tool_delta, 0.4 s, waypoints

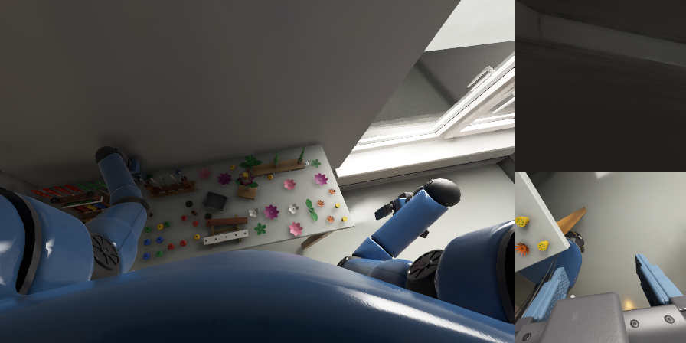R 494 732 209, 0 100 0, 100 0 -5, 94. L -546 847 430, -2 99 14, 98 0 19, 27. Base. Head 3 62. Camera 869, 0 88 47, 100 0 0

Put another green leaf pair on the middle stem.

R500500500 L499500505500500500500 B500500500 E500500
